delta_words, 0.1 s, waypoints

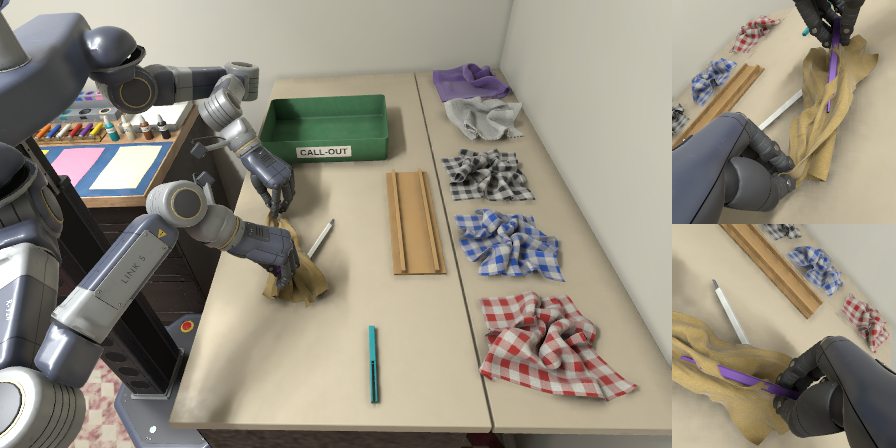R -148 587 488, 0 100 1, 98 0 21, 0, tips 15 47 121, 22 56 126, 4 52 124, -13 48 122, -27 51 109. L -176 608 680, 1 99 -12, -84 7 53, 0, tips 13 -43 123, 22 -50 126, 3 -49 127, -12 -47 121, -28 -49 109. Base. Camera 641, -5 70 72, 100 7 0

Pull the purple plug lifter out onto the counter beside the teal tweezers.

R right 1 up 1 near 6 tipaway 0t505528483i498479490m501491495r500501500l500501500 L away 1 ccw 1t507465479i497523488m503514492r500499500l500499500 B500500500
